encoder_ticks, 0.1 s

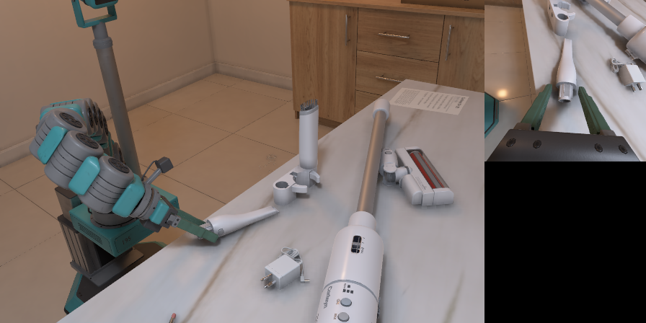R joints 35 13 0 11 46 34 80, 665 -133 24, 33 63 -70, 93 -33 14, 54. Torso joints 209. Camera 1279 -618 627, -61 61 -50, 74 67 -9
2445,2195,2046,2169,2573,2430,2956,54,209

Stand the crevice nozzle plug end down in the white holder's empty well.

2456,2186,2008,2162,2536,2425,3003,54,209
